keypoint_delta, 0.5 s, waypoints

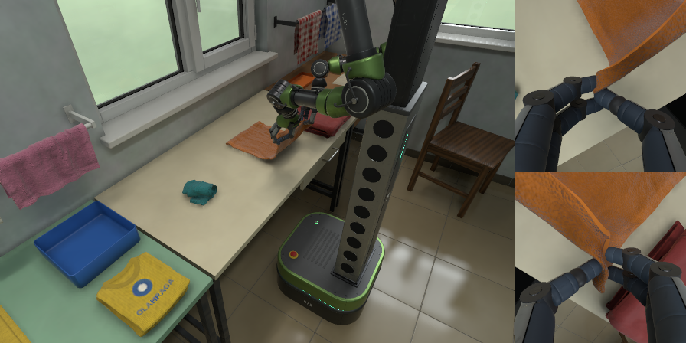R 198 697 1237, -28 94 20, -19 -25 95, 2, tips 0 -7 141, 12 12 145, -12 12 146. L 68 675 1049, -30 93 21, 94 26 20, 0, tips 0 2 141, 12 -8 145, -12 -2 143. Base. Camera 979, -2 62 78, 100 3 0

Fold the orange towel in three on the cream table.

R499502502499500504501503495t500517491i500483492m500482492 L498501504t500484490i500518491m500511494 B500500500
